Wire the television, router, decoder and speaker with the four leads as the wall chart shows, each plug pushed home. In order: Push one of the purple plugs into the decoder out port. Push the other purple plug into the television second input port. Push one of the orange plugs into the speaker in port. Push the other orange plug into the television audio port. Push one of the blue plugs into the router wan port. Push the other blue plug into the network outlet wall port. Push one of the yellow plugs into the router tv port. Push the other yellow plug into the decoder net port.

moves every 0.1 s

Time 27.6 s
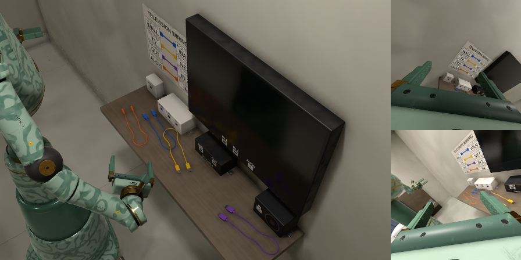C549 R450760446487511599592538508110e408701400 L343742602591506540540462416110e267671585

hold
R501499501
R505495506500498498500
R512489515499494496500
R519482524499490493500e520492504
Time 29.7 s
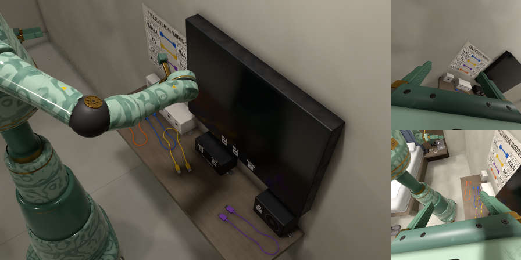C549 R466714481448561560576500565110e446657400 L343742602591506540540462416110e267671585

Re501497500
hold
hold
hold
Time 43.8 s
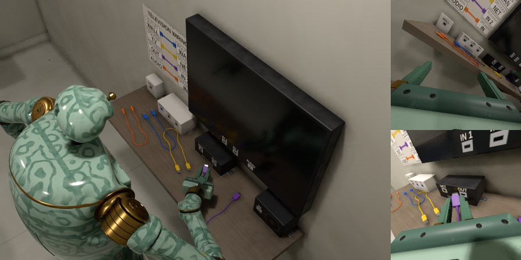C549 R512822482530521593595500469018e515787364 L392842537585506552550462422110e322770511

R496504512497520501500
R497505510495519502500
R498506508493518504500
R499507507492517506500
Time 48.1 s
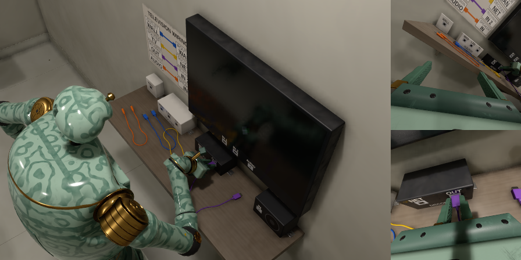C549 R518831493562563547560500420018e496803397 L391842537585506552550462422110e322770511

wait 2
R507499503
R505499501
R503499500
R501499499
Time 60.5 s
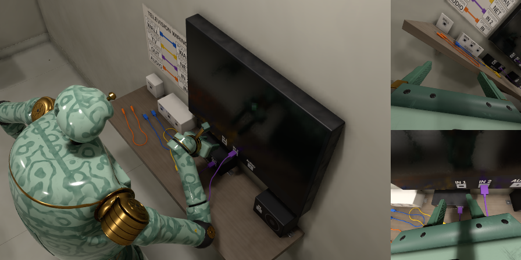C549 R515793492548564560578499438047e506795399 L392842537585506552550462422110e322770511

R460524531500483500500
R466529527500485501500
R473529521500487501500
R481525514500491500500
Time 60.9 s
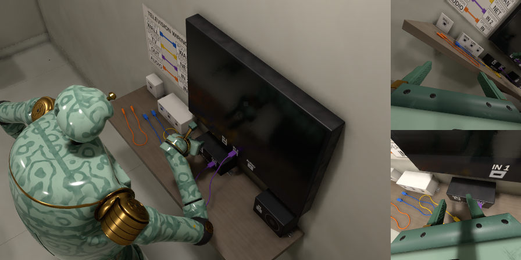C549 R502804502535565568589500455047e505795401 L392842537585506552550462422110e322770511

R488518509501494500503
R495510504
hold
hold
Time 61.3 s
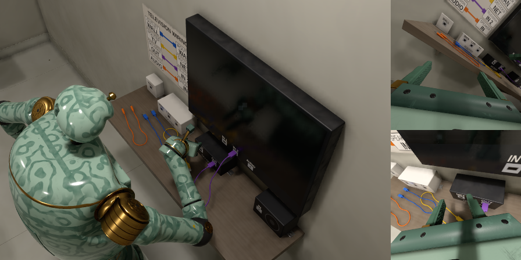C549 R500808504533564570591500458050e505795401 L392842537585506552550462422110e322770511

hold
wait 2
B500501501
B500507503
B500515505
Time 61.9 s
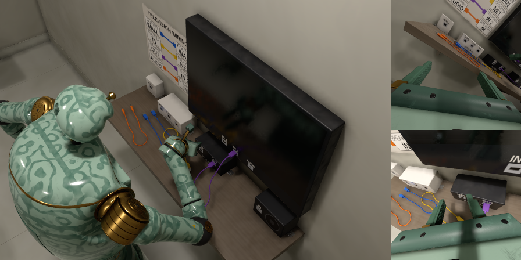C549 R499808505532564570591500458050e504795402 L390842538585506552551462422110e321770511

B501524508
B501531511
R499500501 B500538514
B500543516
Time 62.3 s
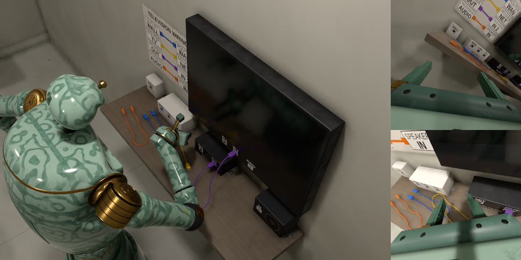C549 R488808519530564571592500461050e498795414 L378842549583506555553462424110e311770518

B500547517
B500550518
B500551518
B500551518
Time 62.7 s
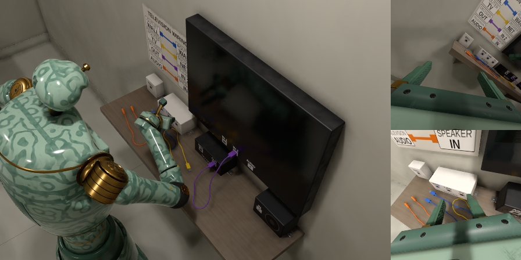C549 R470808540526564572594500466050e485795435 L359842564580506559557462427110e294770529

B500548517
B500545517
B500541515
B500535513
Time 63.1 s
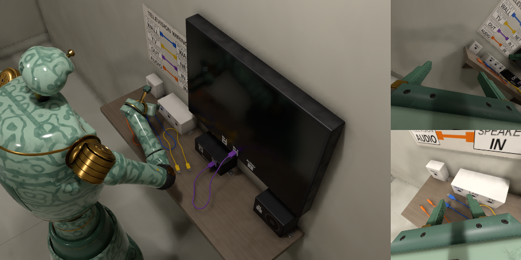C549 R453808557523564573595500470050e473795454 L341842576577506563560462430110e277770539

B500528510
B500520507
B500512504
hold
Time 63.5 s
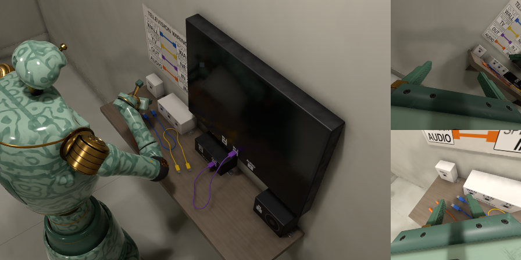C549 R446808564521564574596500472050e467795463 L334842581576506564561462431110e269770543

hold
hold
hold
hold
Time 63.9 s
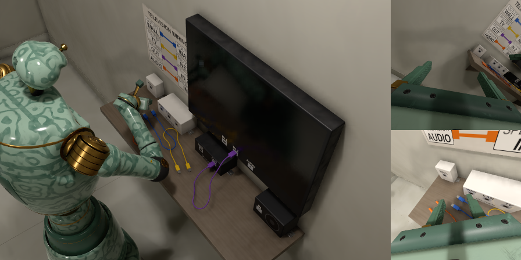C549 R446808564521564574596500472050e467795463 L334842580576506564561462431110e269770543

R495505506
R490510512500499500500
R485515518500494500500
R481517521501489500500
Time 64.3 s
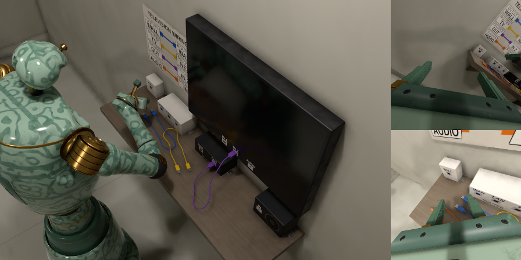C549 R442812569518564575597500477050e465795466 L334842580576506564561462431110e269770543

R478520523502485500500
R476521524501483500497
R476522524501482500500
R477523523501482500500
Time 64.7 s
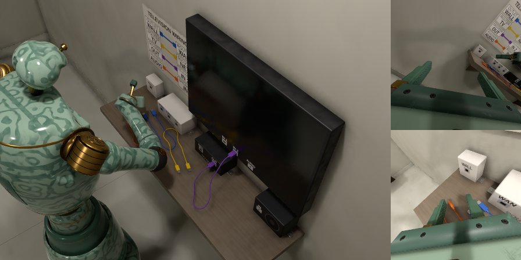C549 R432822579500563578600500500047e465792471 L334842580576506564561462431110e269770543

R480523519501484500500
R485521514501487500500
R490518509501491500500
R495514504501494500500
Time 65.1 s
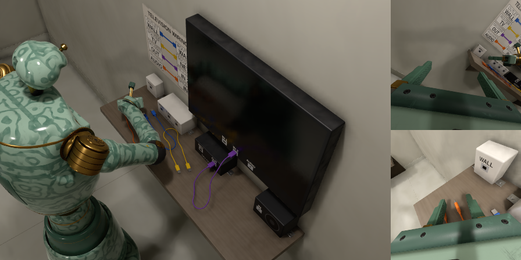C549 R427830585487562578599499517047e464789477 L334842580576506564561462431110e269770543

R498507501
hold
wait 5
R498500500
hold
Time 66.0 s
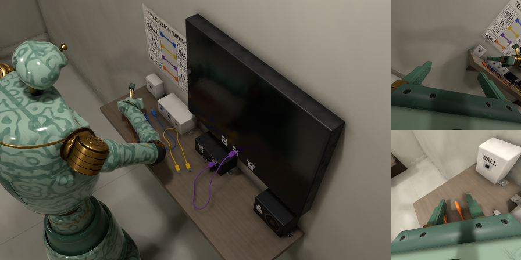C549 R426831585486562578598499518047e464789477 L334842580576506564561462431110e269770543

hold
hold
R500506500500500501492
R500513500500500501483
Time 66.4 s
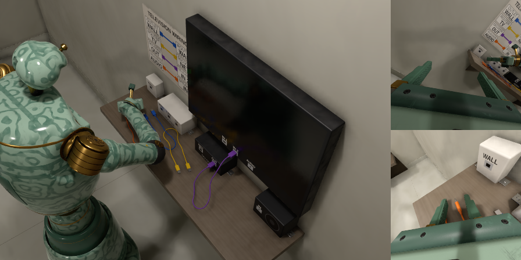C549 R426833585486562578598500518031e463789477 L334842580576506564561462431110e269770543

R500518499500500500500
R499518499500500500496
R499515499
R500510499e494506498
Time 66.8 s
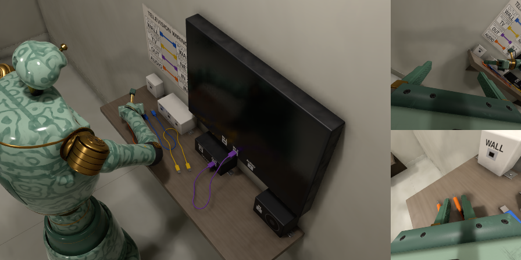C549 R426840585486562577598500518026e461791477 L334842580576506564561462431110e269770543

R500505499
hold
hold
R500501500500500500473
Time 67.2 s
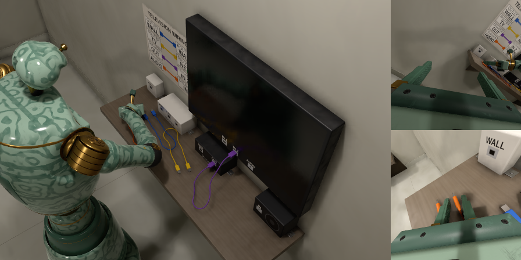C549 R426840585486561578598500518026e460792476 L334842580576506564561462431110e269770543

hold
hold
hold
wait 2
R500490499
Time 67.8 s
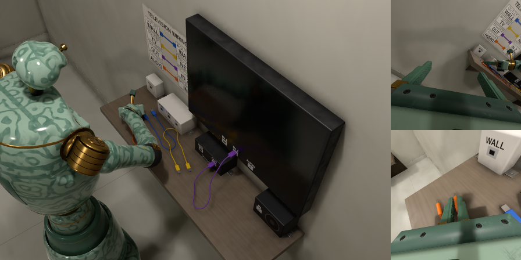C549 R426840585486561578598500518008e460792476 L334842580576506564561462431110e269770543

R501478498
R504463496
R507456491
R510450487500499500500
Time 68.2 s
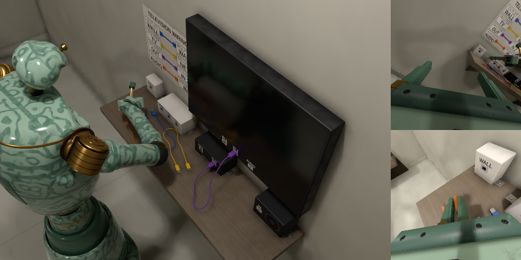C549 R428825582486561578598500518008e466789475 L334842580576506564561462431110e269770543

R512449484e526482491
R514448481e526481489
R515450479e526479489
R515454481500499500500e524478490
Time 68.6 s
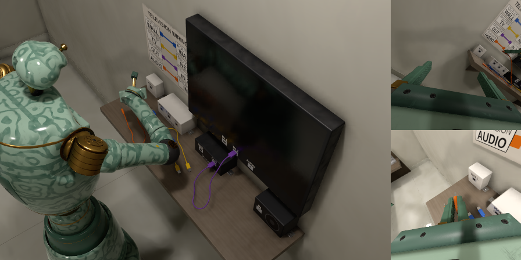C549 R434804574485561578598500519008e477781470 L334842580576506564561462431110e269770543

R513460483
R510469487
R506479491
R503489496
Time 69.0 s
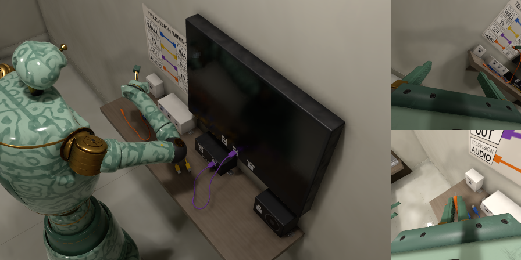C549 R437793570485561577598500519008e484774467 L334842580576506564561462431110e269770543

hold
hold
hold
R500500499
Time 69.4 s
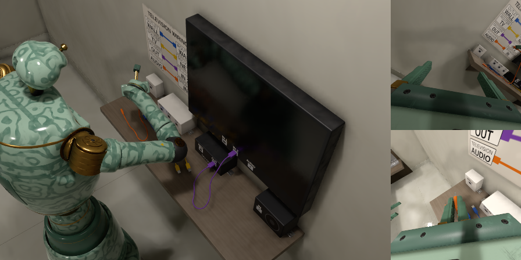C549 R438793570485561577598500519008e484773467 L334842580576506564561462431110e269770543

B499497498
B498489490
B496478480
R502499498500500500500 B493467470
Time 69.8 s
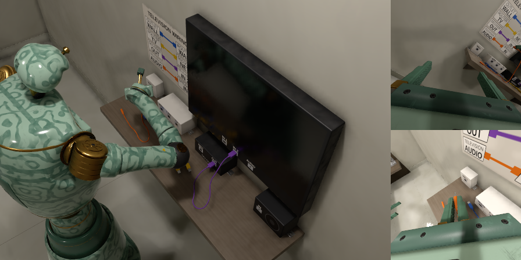C549 R445793562488562578599500516008e487773461 L342842577579506561559462429110e274770542

B490458462
B489453457
R500499498 B489450454
B489451455
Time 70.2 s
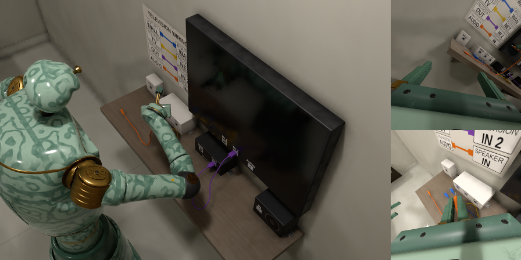C549 R467793535497562579600500503008e495773430 L366842562586506551549462422110e293770537

B489454458
B491461465
B493470473
B496482483
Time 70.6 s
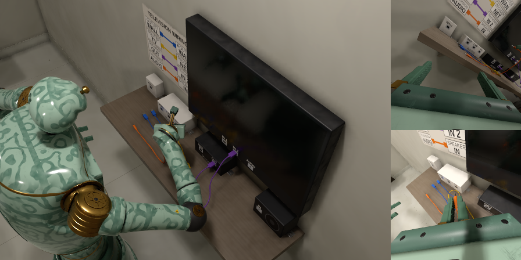C549 R481793511505561579600500494008e500773403 L383842548590506543542462417110e310770530

hold
hold
hold
hold
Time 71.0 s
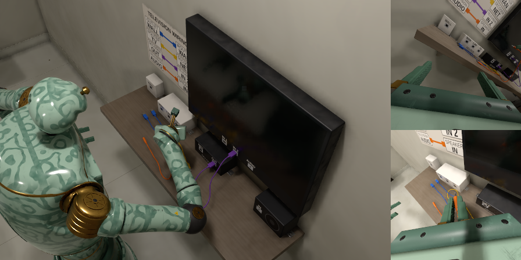C549 R481793511505562578600500493008e500773400 L384842548590506542541462417110e312770529

hold
hold
hold
R506499491500501500500
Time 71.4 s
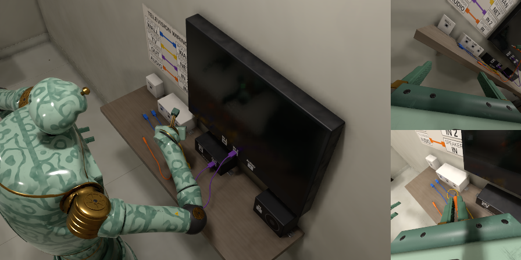C549 R481793511505562579600500493008e500773400 L384842548590506542541462417110e312770529

R514499481500503500500
R523499470500508500500
R528499464500512500500
R533499458500514500500
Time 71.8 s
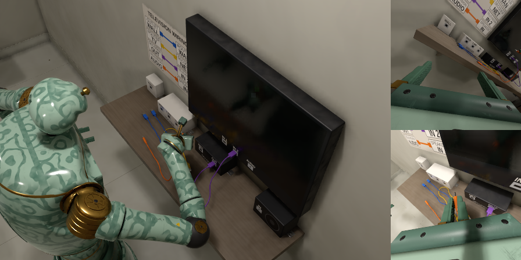C549 R492793498515562577598500481008e502772389 L384842548590506542541462417110e312770529

R535499456500514500500
R536499454500514500500e498497457
R536499454500514500500
R536499454500513500500
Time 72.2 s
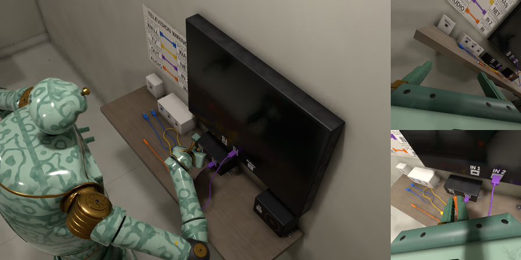C549 R507792479530561573592500462008e501771371 L384842548590506542541462417110e312770529

R535500455500513500500
R535503455500513500500
R535505455499512500500
R536509456500511500500
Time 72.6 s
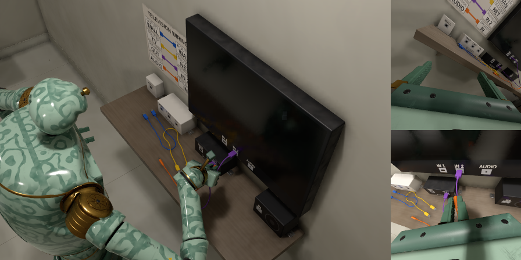C549 R521794460542562567584500446008e498766353 L384842548590506542541462417110e312770529

R535514457500511500500
R533521459500511500500
R532526462500510500500
R531532465500510500500
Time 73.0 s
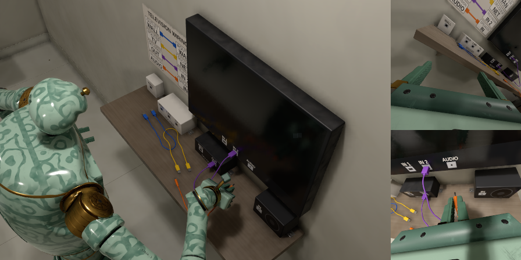C549 R535803444552561560575501434008e492763341 L384842548590506542541462417110e312770529

R529537468500510499500
R527541472499510499500
R525543477500509500500
R522542486500508500500
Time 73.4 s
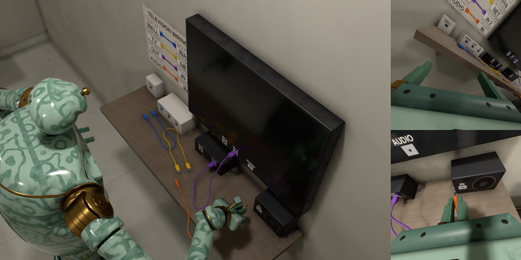C549 R546820433559561552566500425008e489766339 L384842548590506542541462417110e312770529

R518538495500507500500
R515527503500505500500
R513515506500503500500
R508505505
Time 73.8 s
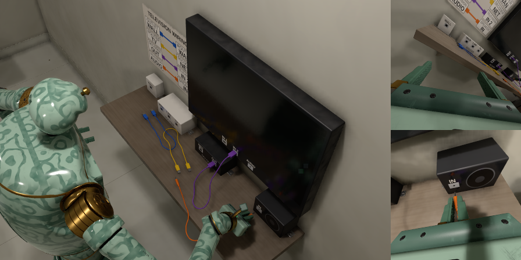C549 R553830434562561549561500421008e489774344 L384842548590506542541462417110e312770529

hold
hold
hold
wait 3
R503500503500501500500
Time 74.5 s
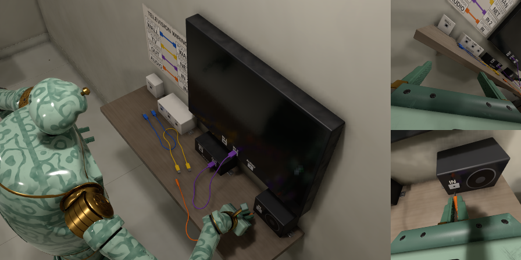C549 R553830434562561548561500421008e489774345 L384842548590506542541462417110e312770529

R506500505
R508500506
R508500505
R506499505
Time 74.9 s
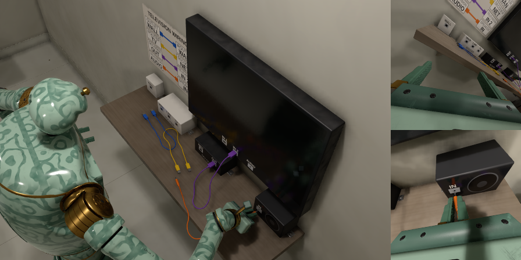C549 R556831437563561548561500420008e490775348 L384842548590506542541462417110e312770529

R505499504
R505499504
R506500504
hold
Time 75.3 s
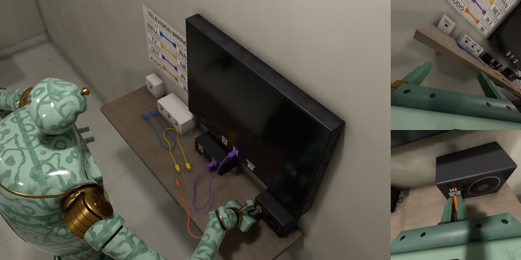C549 R558830438563562548561500420008e491775350 L384842548590506542541462417110e312770529

hold
hold
R503499503
R506499504
R507499506
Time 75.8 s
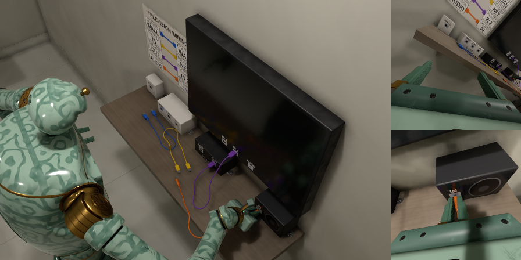C549 R558830438562562548561500420008e492775351 L384842548590506542541462417110e312770529

R508500506
R510500507
R510500508
hold
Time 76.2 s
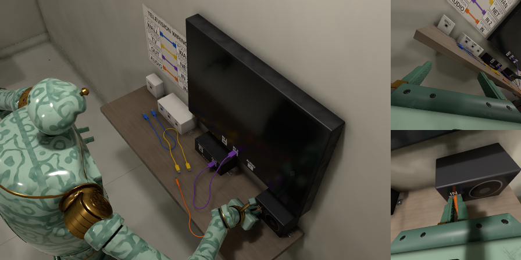C549 R559831439562562547561500420008e493775353 L384842548590506542541462417110e312770529

R508499506
hold
hold
R505499504
R503499502
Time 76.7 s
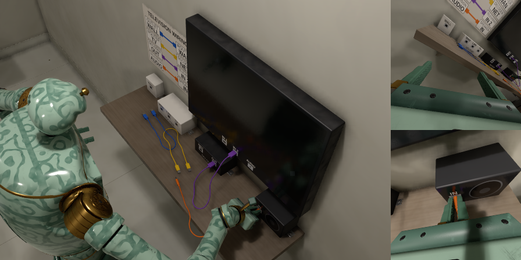C549 R559831439562562547560500420008e493775353 L384842548590506542541462417110e312770529

R501499501
R499499500
hold
hold
hold
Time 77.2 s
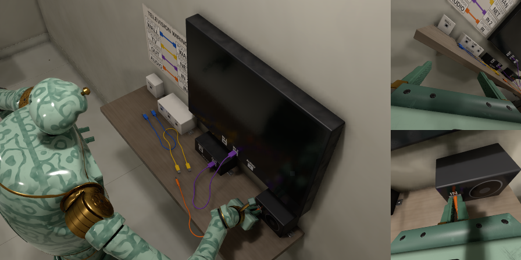C549 R559831439563562548560500420008e492775352 L384842548590506542541462417110e312770529

R500499501500500500517
hold
hold
hold
hold
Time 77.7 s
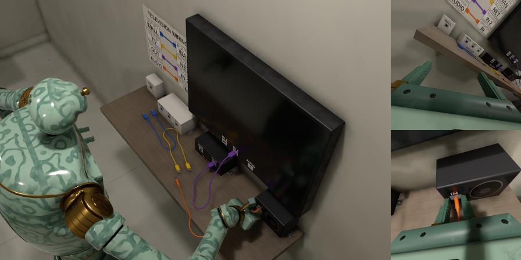C549 R559830439563562548560500420025e492775352 L384842548590506542541462417110e312770529

hold
hold
R493492496500500500503
R485483492500499500504
R474474490500497500500
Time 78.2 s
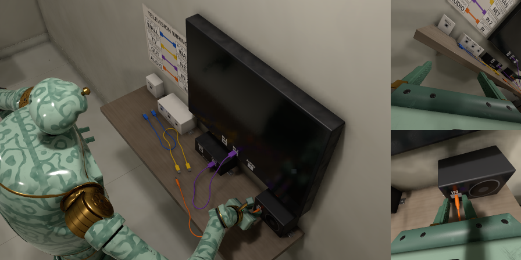C549 R557827438563562548561500421029e492773349 L384842548590506542541462417110e312770529

R466470492500494500500
R457471497500492500500
R451475504499491501505
R447482513499490501500
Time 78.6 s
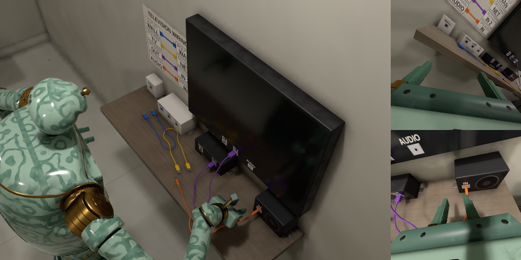C549 R540816436558562553568500427034e489766339 L384842548590506542541462417110e312770529

R446489521499490501500
R447495526499489501500
R448498529499488501504
R448500531500486501500
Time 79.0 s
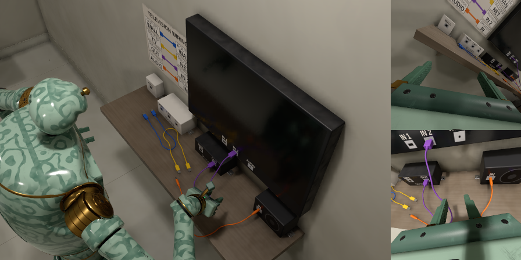C549 R518813446548563561579499438038e489769341 L384842548590506542541462417110e312770529

R449502532499485501500
R450504534499484501500e502522524
R452506535499483501504
R456509535499481501500
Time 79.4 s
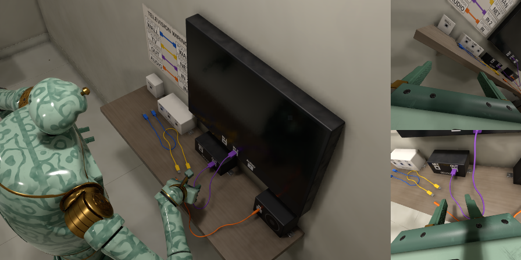C549 R497814460533565569590500457042e490777350 L384842548590506542541462417110e312770529

R462513535498480501500
R473519534498480501500
R483523531498481501500
R491525523498482500500
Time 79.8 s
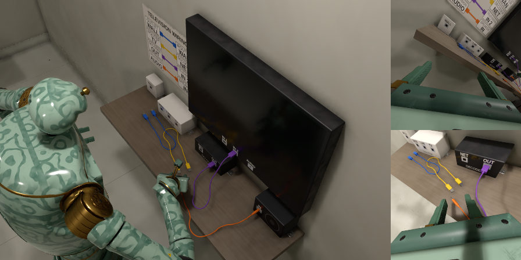C549 R485822474512567573599500484042e493781363 L384842548590506542541462417110e312770529

R496524516499484500500
R499520509500489500500
R500514504500494500500
R500507501500497500500
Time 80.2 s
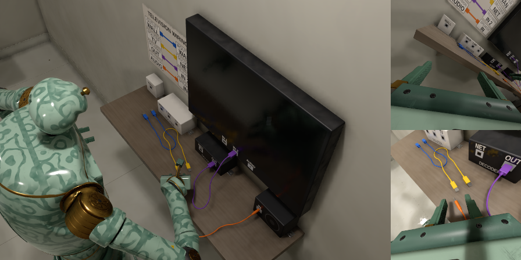C549 R484830479500568574600500501042e496780368 L384842548590506542541462417110e312770529

hold
hold
hold
hold
R500507500499500500495
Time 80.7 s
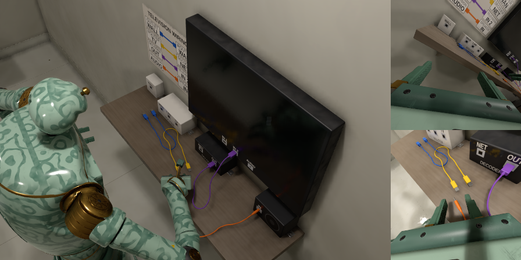C549 R484831479499568574600500502042e496780368 L384842548590506542541462417110e312770529

R500514500499499500489
R499519500
R500520500
R500517500
